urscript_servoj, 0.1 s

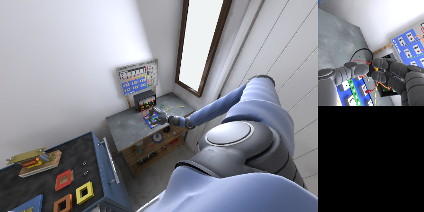R joints 43 83 -98 126 38 -22 97, 651 -425 969, 92 23 -32, 39 -52 76, 5, tips 0 -16 158, 15 12 159, -15 12 160. Torso joints 819. Base. Head -41 41. Camera 116 -65 1643, 56 -49 -66, -66 -75 0
servoj([0.7546, 1.4572, -1.7071, 2.1958, 0.6591, -0.3812, 1.7012])
rq_move(246)
set_thumb([0.000, -0.016, 0.158])
set_index([0.015, 0.012, 0.159])
set_middle([-0.015, 0.012, 0.160])
set_torso([0.819])
set_base([0.000, 0.000, 0.0000])
set_head([-0.7183, 0.7214])

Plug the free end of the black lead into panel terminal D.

servoj([0.6802, 1.4213, -1.7493, 2.1177, 0.8941, -0.2292, 1.9896])
rq_move(252)
set_thumb([0.000, -0.014, 0.157])
set_index([0.015, 0.011, 0.159])
set_middle([-0.015, 0.010, 0.159])
set_base([0.000, 0.000, -0.0003])
